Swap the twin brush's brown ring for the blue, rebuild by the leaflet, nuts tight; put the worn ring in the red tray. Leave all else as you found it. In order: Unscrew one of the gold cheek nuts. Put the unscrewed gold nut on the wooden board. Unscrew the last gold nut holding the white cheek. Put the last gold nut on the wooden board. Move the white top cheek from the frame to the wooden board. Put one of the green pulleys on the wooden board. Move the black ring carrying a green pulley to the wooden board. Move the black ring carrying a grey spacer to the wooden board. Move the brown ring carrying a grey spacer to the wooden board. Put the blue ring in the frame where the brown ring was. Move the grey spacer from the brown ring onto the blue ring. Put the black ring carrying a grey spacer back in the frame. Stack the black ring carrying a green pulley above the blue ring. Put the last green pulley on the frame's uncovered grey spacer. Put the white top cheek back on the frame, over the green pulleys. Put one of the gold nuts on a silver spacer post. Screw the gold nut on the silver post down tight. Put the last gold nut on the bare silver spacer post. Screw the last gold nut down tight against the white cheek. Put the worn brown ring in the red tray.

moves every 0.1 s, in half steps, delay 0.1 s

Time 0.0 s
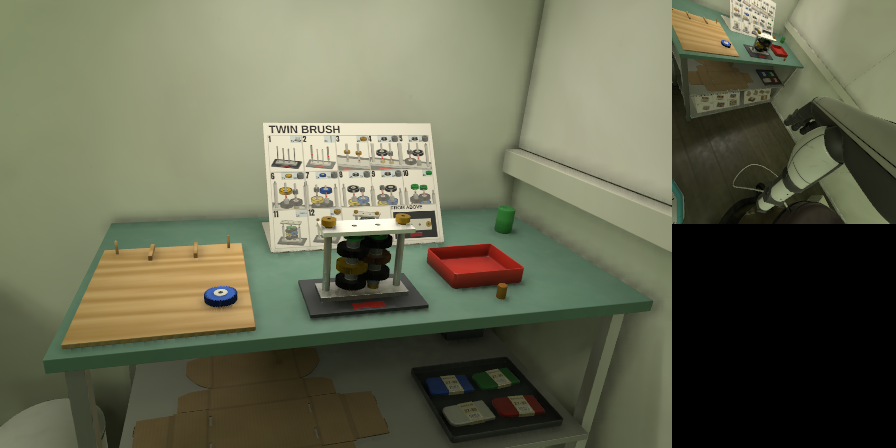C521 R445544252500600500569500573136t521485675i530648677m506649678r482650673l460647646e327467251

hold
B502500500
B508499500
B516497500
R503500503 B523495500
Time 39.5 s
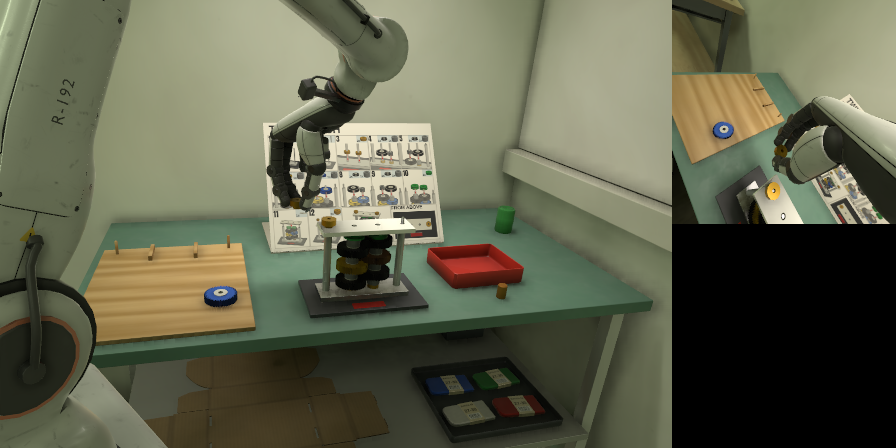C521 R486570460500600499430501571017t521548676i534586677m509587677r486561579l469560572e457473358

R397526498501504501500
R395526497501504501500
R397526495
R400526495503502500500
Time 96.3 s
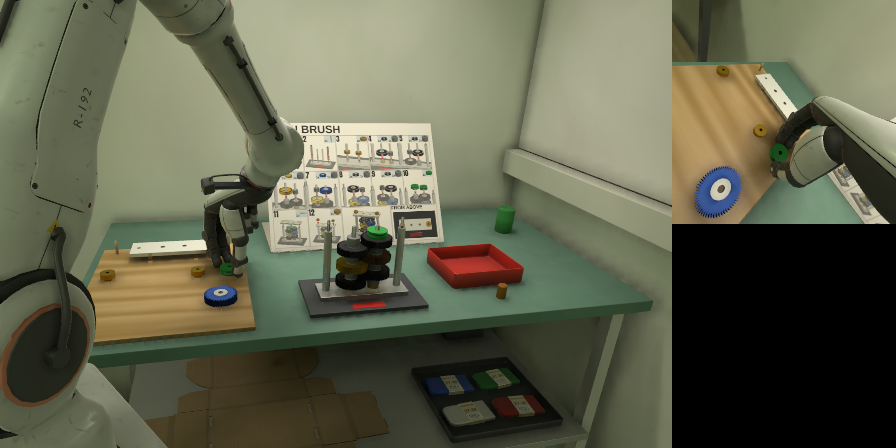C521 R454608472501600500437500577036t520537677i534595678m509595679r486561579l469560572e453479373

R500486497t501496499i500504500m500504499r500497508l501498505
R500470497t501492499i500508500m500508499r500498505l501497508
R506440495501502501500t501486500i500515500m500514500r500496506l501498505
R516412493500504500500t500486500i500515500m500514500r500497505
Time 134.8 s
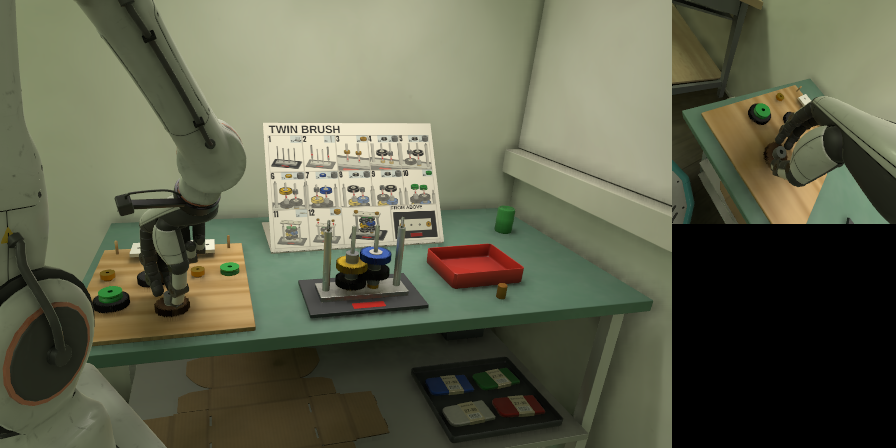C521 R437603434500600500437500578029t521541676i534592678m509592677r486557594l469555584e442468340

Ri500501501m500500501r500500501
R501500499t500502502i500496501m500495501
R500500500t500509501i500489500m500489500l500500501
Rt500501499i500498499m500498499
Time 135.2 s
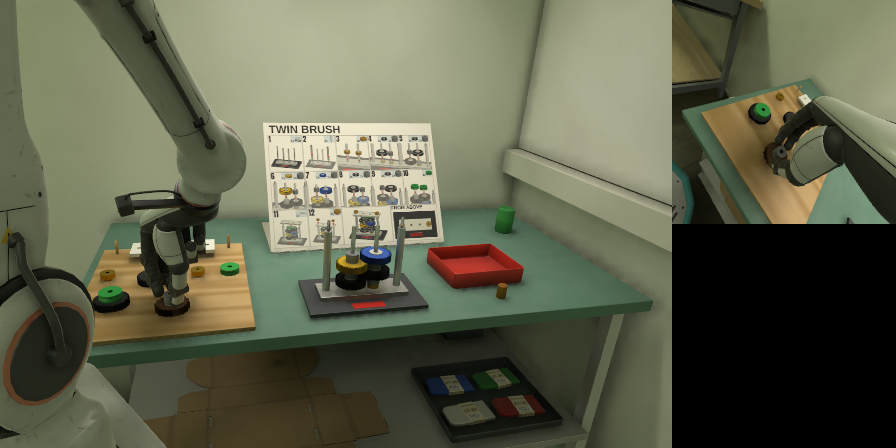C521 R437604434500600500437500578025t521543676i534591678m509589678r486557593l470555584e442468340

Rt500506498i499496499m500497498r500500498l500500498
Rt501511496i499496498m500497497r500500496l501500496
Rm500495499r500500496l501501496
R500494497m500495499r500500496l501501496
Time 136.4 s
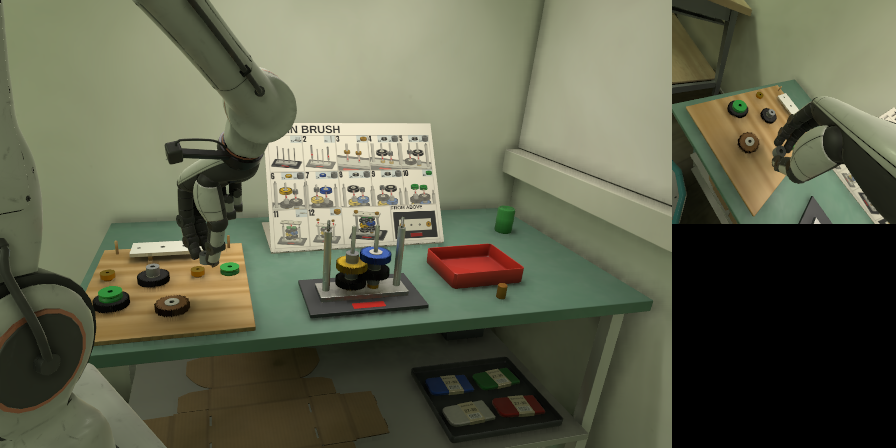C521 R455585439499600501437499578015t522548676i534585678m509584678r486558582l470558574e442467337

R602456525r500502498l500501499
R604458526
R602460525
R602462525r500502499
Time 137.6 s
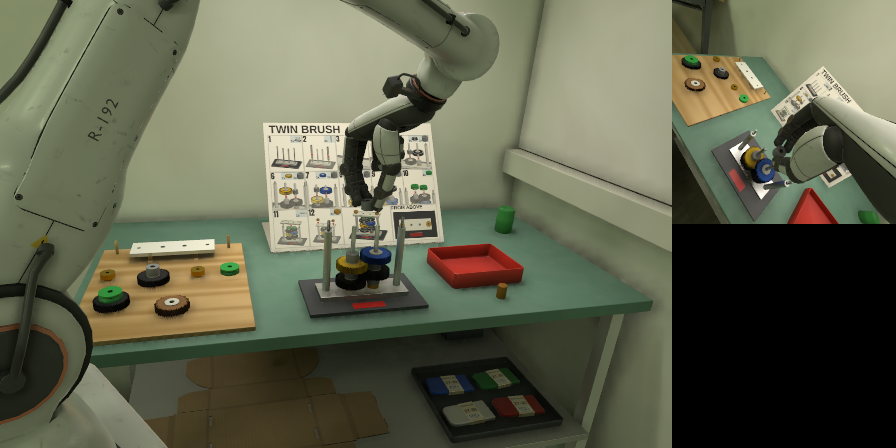C521 R522567456499600500437499577015t522548676i534585678m509584678r486561579l469559572e474481364

R507520499
hold
hold
hold
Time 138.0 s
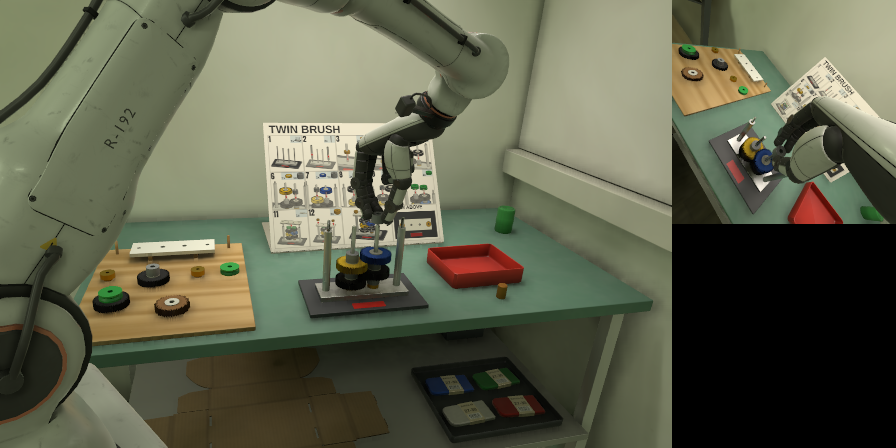C521 R525572457500600500437500577015t522548676i534585678m509584678r486561579l469559572e477484366

hold
hold
R497498497
hold
hold
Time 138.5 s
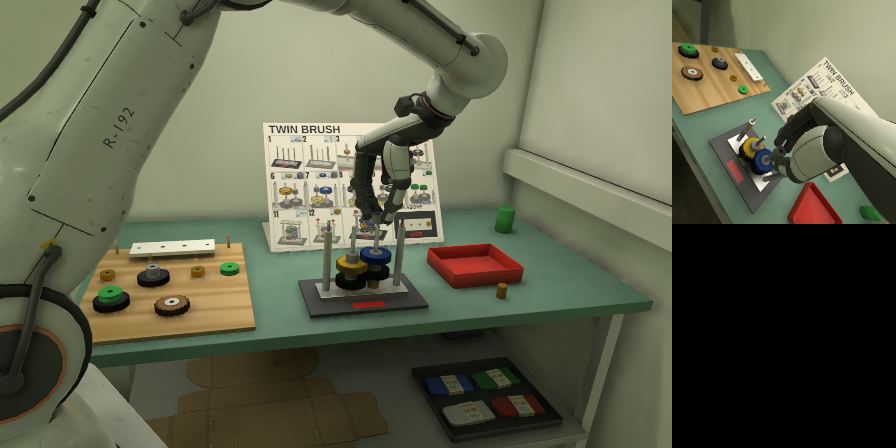C521 R525572457500600500437500577015t522548676i534585678m509584678r486561579l469559572e476483366

hold
R499500499
R501502499
R501506499
R501506499
R499508499
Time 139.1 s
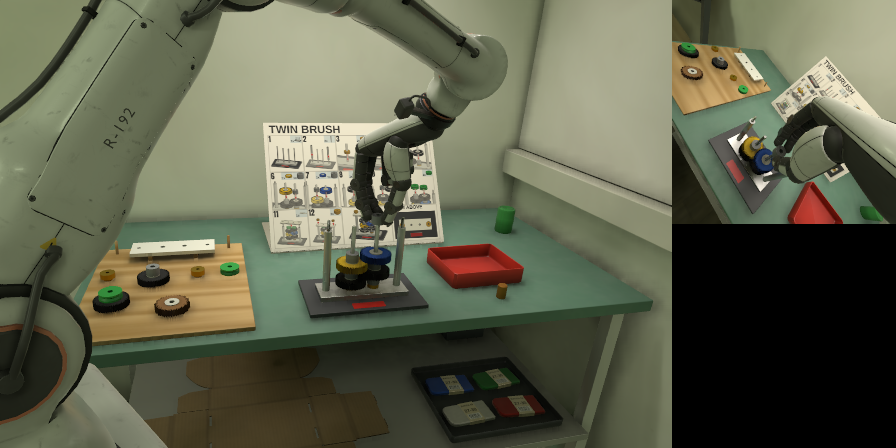C521 R525573457500600500437500577015t522548676i534585678m509584678r486561579l469559572e477484366

R499508499
R500508497
hold
hold
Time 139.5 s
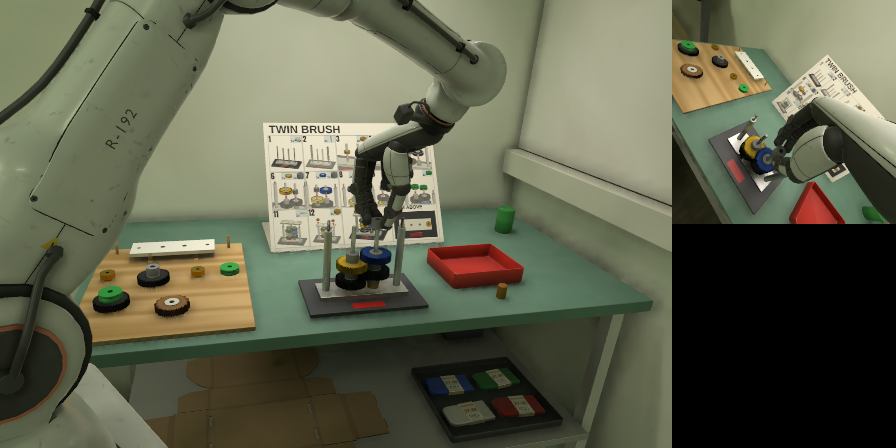C521 R525575457500600500437500577015t522548676i534585678m509584678r486561579l469559572e477484367

hold
R500522497
R499548499
R499558499
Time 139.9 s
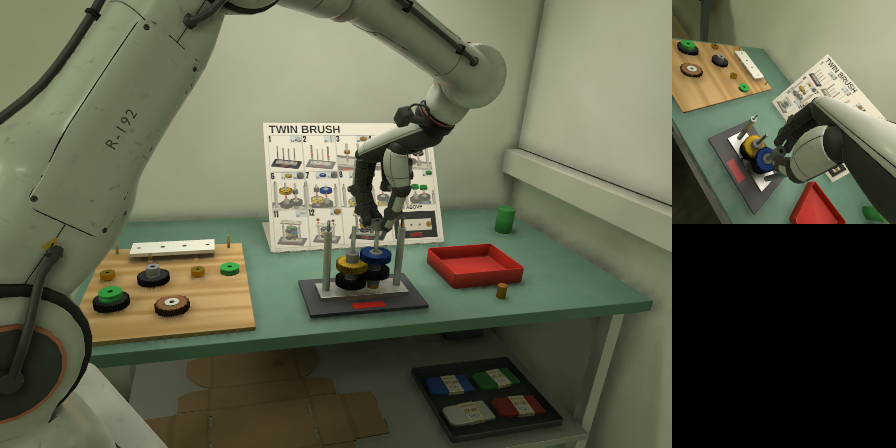C521 R525577457500600500437500577015t522548676i534585678m509584678r486561579l469559572e477484367

R500548497
R500526497
hold
hold
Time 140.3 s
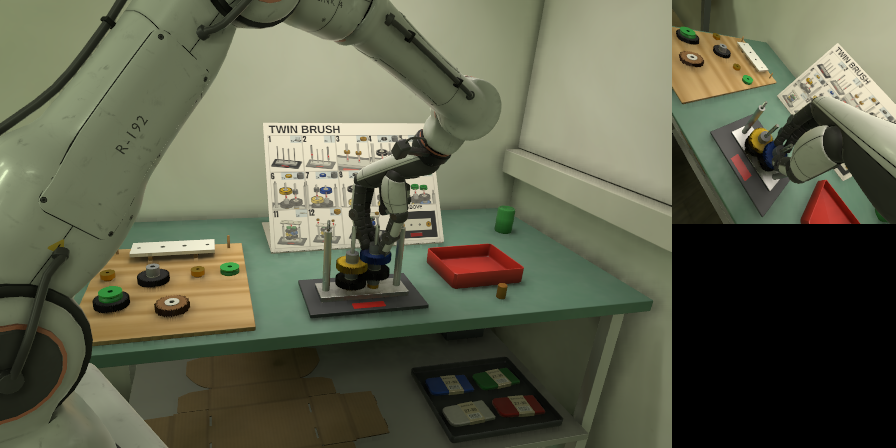C521 R525587457500600500437500577015t522548676i534585678m509584678r486561579l469559572e480487369

hold
Rt500504499i500497499m500498499
Rt500499500i500499500m500499500
Ri500501500m500501500
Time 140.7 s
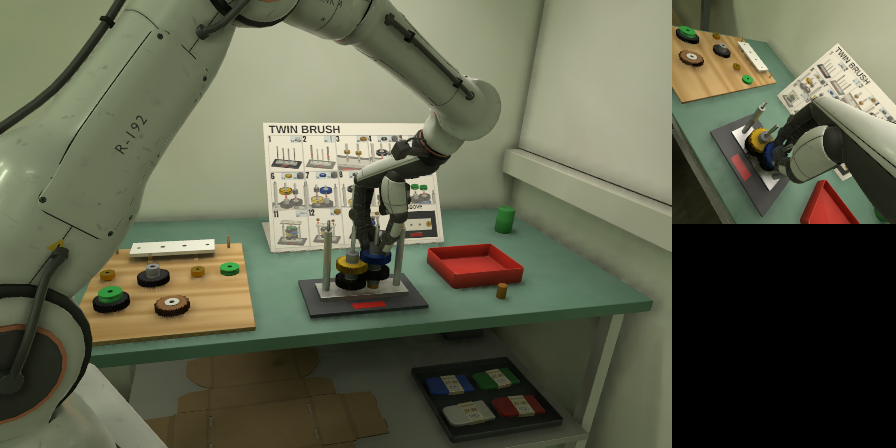C521 R525587457500600500437500577015t522548676i534585678m509584678r486561579l469559572e479486369

R500498497t500499500i500502500m500502500
Rt500498500i500503500m500503500
Rt500497500i500503500m500503500
Rt500494500i499506500m500508500r500498505l501497503
Rm500506500l500498504
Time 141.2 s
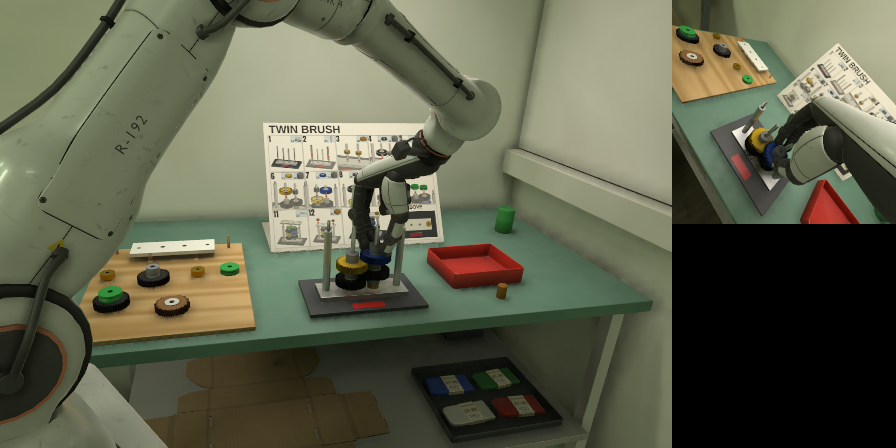C521 R525587457500600500437500577022t521544676i534589678m509588678r486561579l469559572e479486369

Ri500503500r500497510l501497508
R499484499t500496500i500503500m500503500r500499506l500500505
R499458499t500491500i500508500m500508500r500500505l501499503
R499438499t500486501i500513500m500513500r500500503l500500502
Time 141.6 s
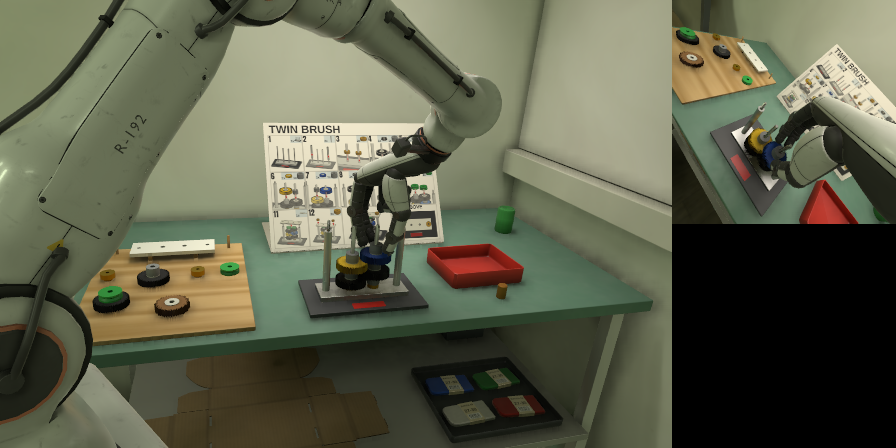C521 R525585457500600500437500577034t521539676i533594678m509594678r486558589l469556580e479486368

R497430497t500483500i500516500m500517500l501500502
R484432498t500486500i500514500m500514500r500500503l501500502
R463440499r500499502l501500502
R436458499r500499502l500500502
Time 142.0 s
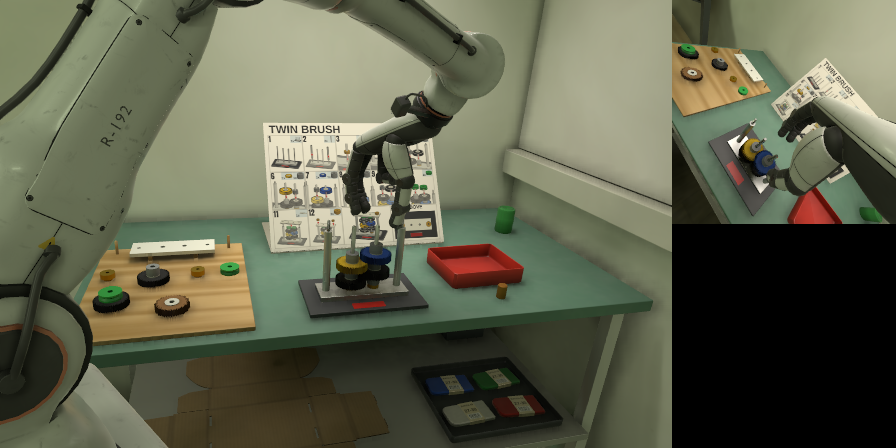C521 R523571457500600500437500577070t521521676i533612678m509613678r486558592l470556582e476483366

R408478498l500499502
R391496501
R390508499
R390516499
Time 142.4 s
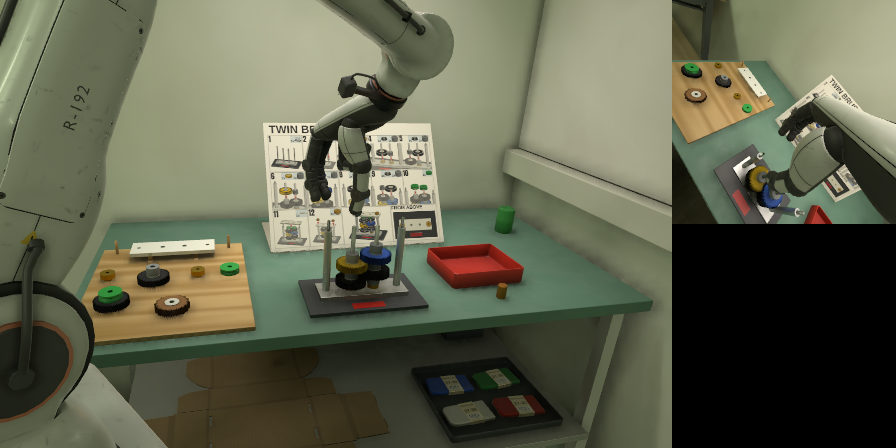C521 R503567458501600500437501577074t521519676i533614678m509614678r486557594l470555584e464476360

R392518499
R392520499
R390522499
R394524498
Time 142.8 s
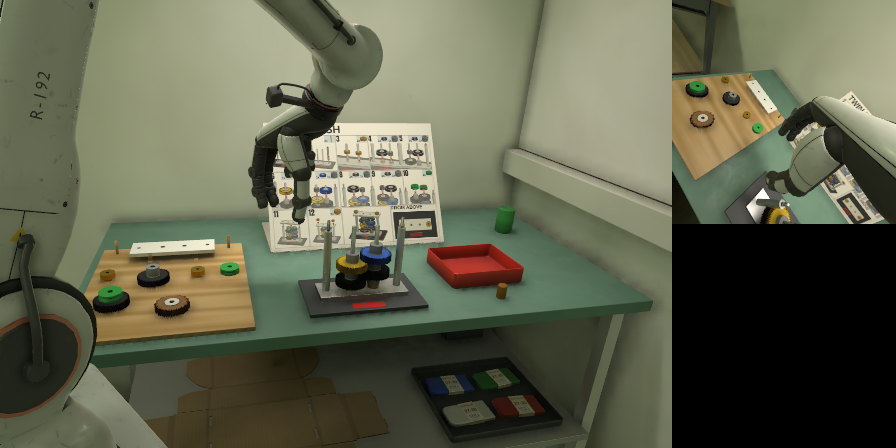C521 R478572458501600499437501577074t521519676i533614678m509614678r486557594l470555584e454471354

R395526499
R394528498
R392530499
R395530499
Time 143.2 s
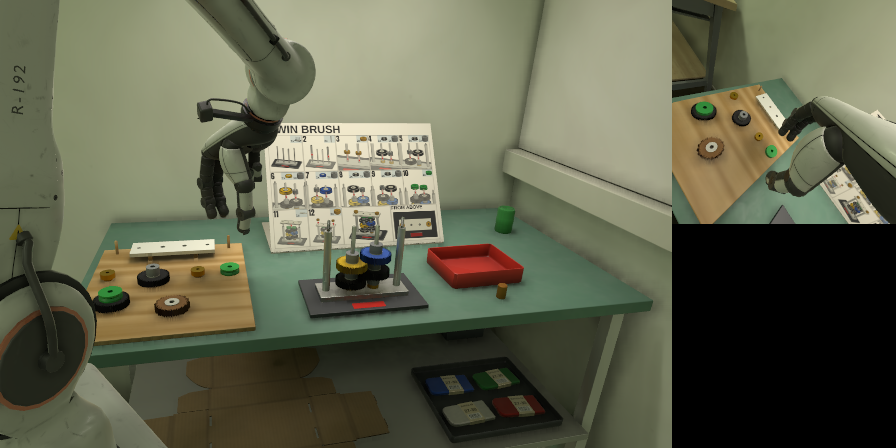C521 R455578458501600499437502578074t521519676i533614678m509614678r486557594l470555584e447469350

R395534499
R398538499503500503500
R398544499
R414554499
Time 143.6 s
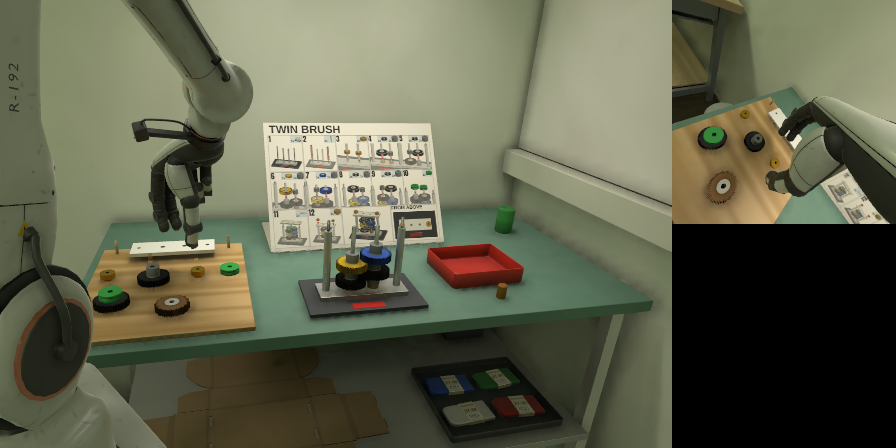C521 R433587458501600499437501578074t521519676i533614678m509614678r486557594l470555584e442469349

R438564498
R469552499
R489524500
hold
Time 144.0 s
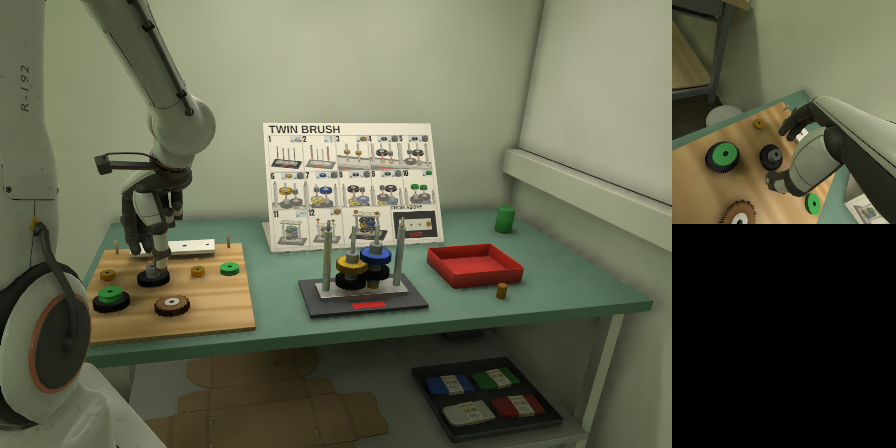C521 R421599458501600499437501577074t521519676i533614678m509614678r486557594l470555584e440470354

hold
hold
R501500499
R501504499t500503500i500497500m500497500
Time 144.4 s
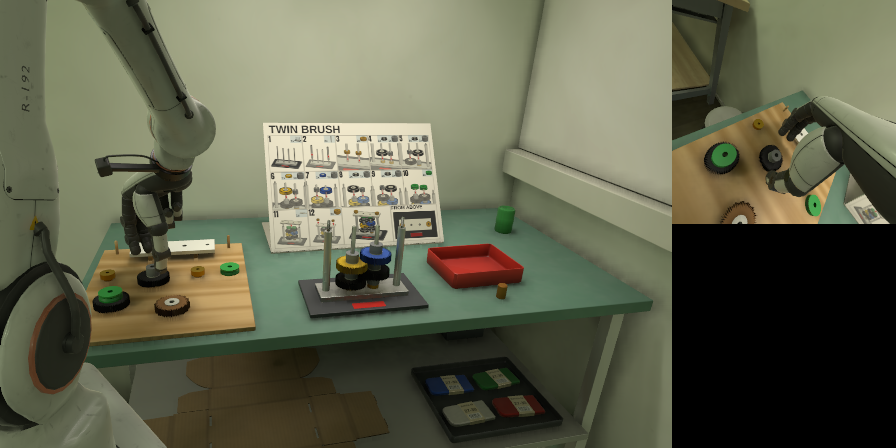C521 R421598459500600500437500577074t521519676i533614678m509614678r486557594l470555584e440470355

R501520499i500499500m500499500
R501536499t500506500i500497500m500497500r500500498l501501498
R500542500t500503500i500497500m500497500r499500500l501500500
R500534500t500503500
